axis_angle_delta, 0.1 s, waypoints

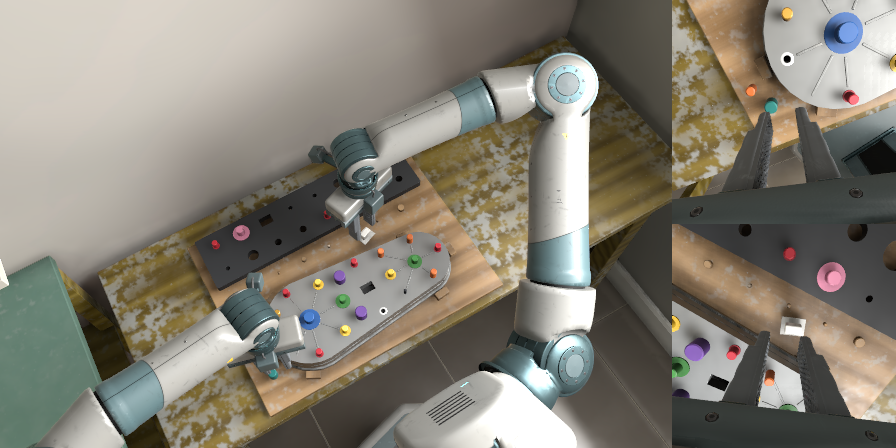R 492 -221 94, 0 0 -100, 7 -100 0, 31. L 407 81 89, 0 0 -100, -50 -87 0, 27. Base. Camera 37 157 1292, 37 -26 -89, -69 -72 -8

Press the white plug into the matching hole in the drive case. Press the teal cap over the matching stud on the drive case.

right position: 0.6 -1.0 -1.6; rotation: -0.15 0.00 0.99 1.5
left position: 0.7 1.5 -1.2; rotation: 0.02 0.01 -1.00 11.0
base: 0.0 0.0 0.0
